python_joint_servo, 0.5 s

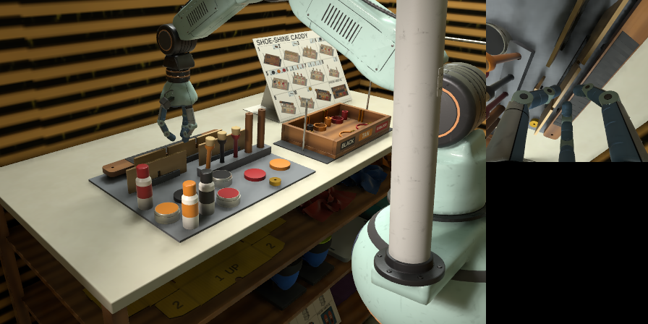R joints -4 47 68 0 56 3, 611 50 88, 1 1 -100, 100 2 1, 24, tips 0 -20 146, 17 10 147, -17 10 147. Torso joints 271. Base. Camera -279 709 527, 64 -64 -43, -70 -71 2
arm.servo_j([-0.078, 0.822, 1.193, -0.007, 0.979, 0.058])
arm.gripper.move(0.024)
arm.move_thumb(0.000, -0.020, 0.146)
arm.move_index(0.017, 0.010, 0.147)
arm.move_middle(-0.017, 0.010, 0.147)
torso.move(0.271)
base.move(0.000, 0.000, 0.000)

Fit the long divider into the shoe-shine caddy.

arm.servo_j([-0.081, 0.858, 1.191, -0.017, 0.950, 0.058])
arm.move_thumb(0.000, -0.020, 0.147)
arm.move_middle(-0.018, 0.010, 0.147)
